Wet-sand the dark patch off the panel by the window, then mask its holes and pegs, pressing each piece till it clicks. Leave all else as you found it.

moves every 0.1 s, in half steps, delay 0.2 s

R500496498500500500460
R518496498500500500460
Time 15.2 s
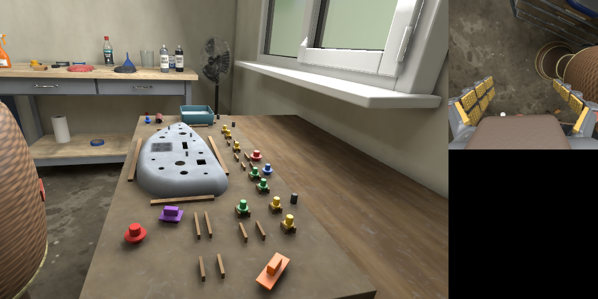C523 R322530435500600499560499420132e355384371

R549498499500500500460
R586498501
R613496503502502500500
R628496505502502498460
R634498504502502498460
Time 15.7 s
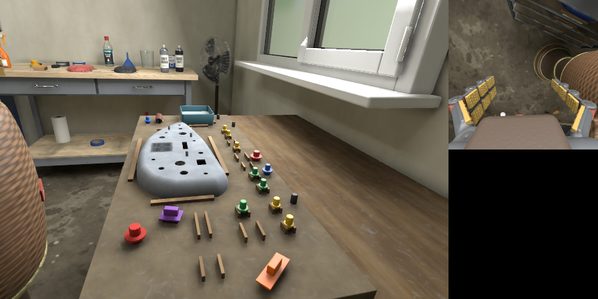C523 R337530436499600499560500420119e361383370

R634498504499502496460
R634498504499502496460
R637496506501500496460
R636498504501500496463
R636496504
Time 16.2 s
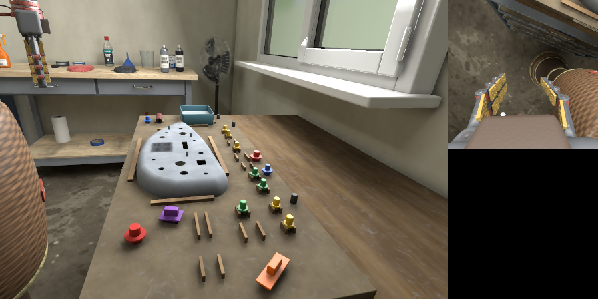C523 R370530438499600499558500419073e372382369

R636496504
R637496506501502496500
R636498504
R637498506
R637498506500502498500
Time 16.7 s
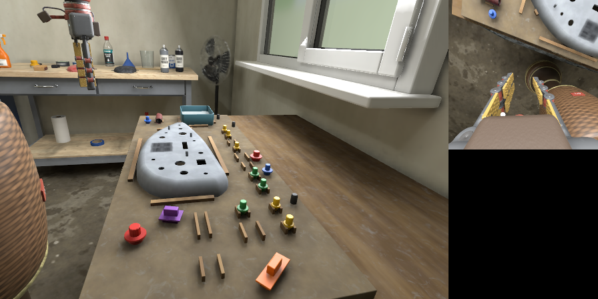C523 R405529440499600500558501418046e384383372

R637496506
R636496504
R636496504
R634498504501502496500
R633498506
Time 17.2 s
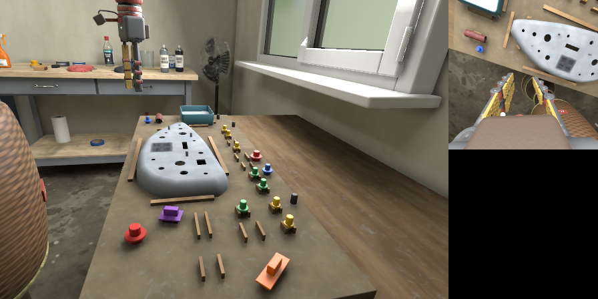C523 R439530442498600500557501418046e399388377

R626496504
R605496503
R579496502
R546496502
R520496499
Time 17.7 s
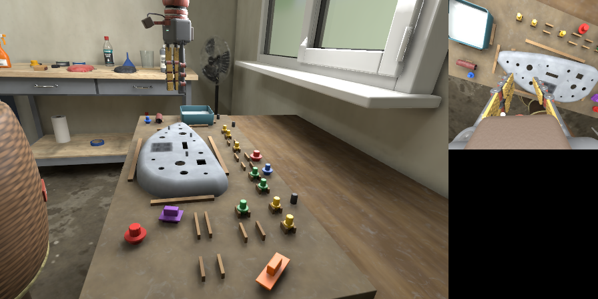C523 R467530444499600501556501417046e413394382

hold
R500498498500502498500
hold
R500498498
hold
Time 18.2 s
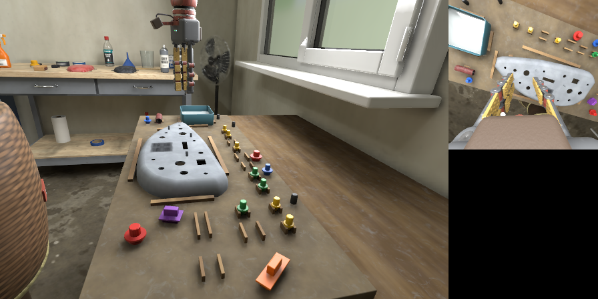C523 R470530444500600500555500417046e415395382

hold
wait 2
R499494494
hold
R499494494
hold
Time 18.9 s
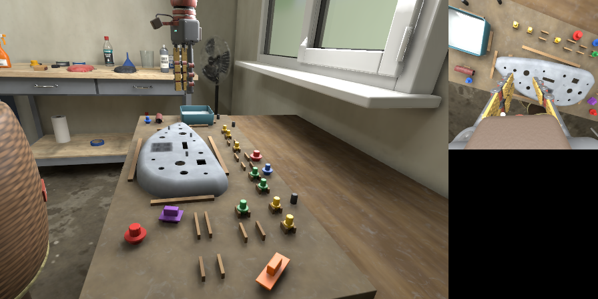C523 R470529444500600500555500417046e414394382

hold
hold
R489496513500514500500
R477496532500532502500
R465496551500550502500
R458498559500560500500
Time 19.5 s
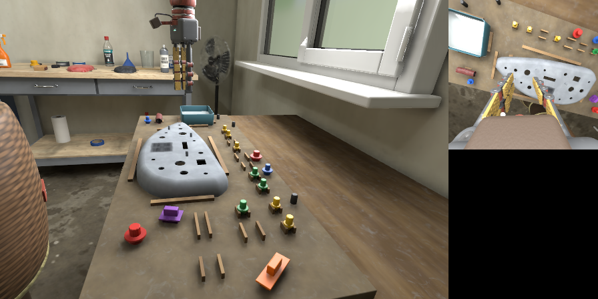C523 R468529447500600500547500412046e414395383

R453496564502566500500
R452496567502568500500
R454494566502568502500
R454496566502568502500
R454496566502568502500
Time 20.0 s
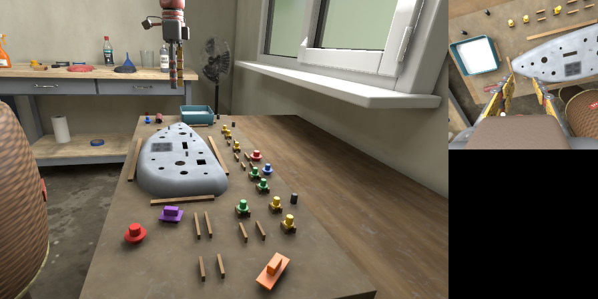C523 R456529463500600500492500400046e410398392

R452500567500570500496
R452504567502570500500
R452510568502568502500
R454520566502568502500
R456532566502568502500
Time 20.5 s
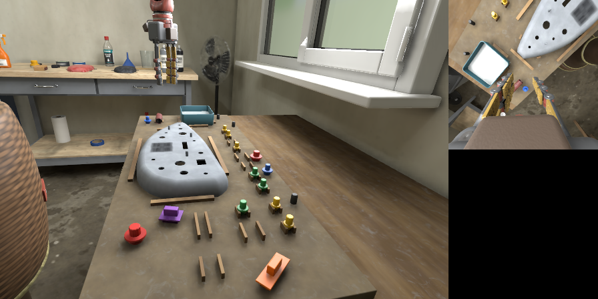C523 R444531481500600500437500422046e405403402

R455556564502568500500
R457578561502562500500
R466598547502548500500
R476602530502534502500
R488586511502518502500
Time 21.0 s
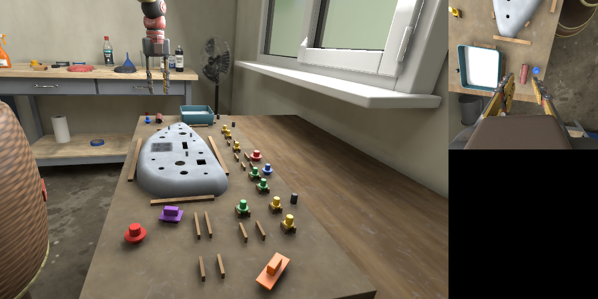C523 R433547497500600499406500466042e403416417

R496562501502508500500
R500530498
R499508496
hold
hold
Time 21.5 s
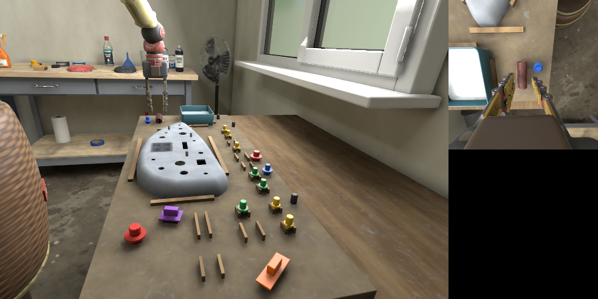C523 R432561499500600499403500474042e404425422

hold
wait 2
R503510497502504500500
R507526496502506500500
R505534495
R503528497500502500476
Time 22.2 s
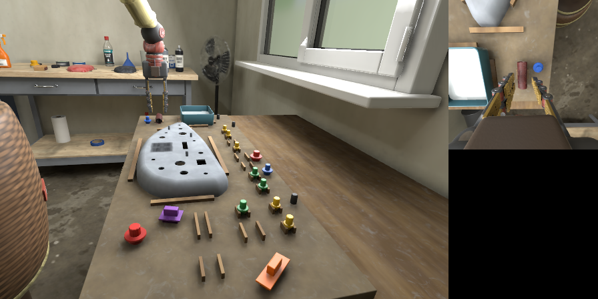C523 R432563499500600500403500476042e405427423

R500516498
R499508496
R498500498
hold
R500496498
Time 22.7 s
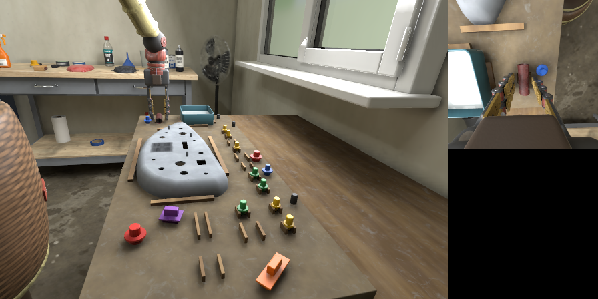C523 R433569499500600500403500477040e406430424

hold
hold
hold
hold
hold
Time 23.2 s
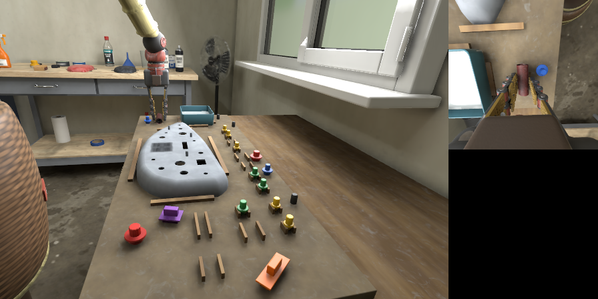C523 R433569499500600500403500477028e406430424

R499482496
R502466498
R506444499
R516436498
R538434506
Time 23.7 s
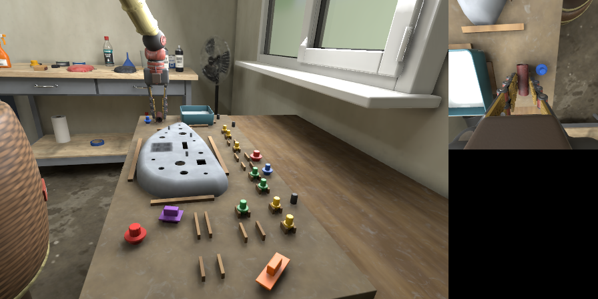C523 R433565499500600500403500477027e405427422

R564442512
R590462518
R610478522
R614494523500498500500
R606500523
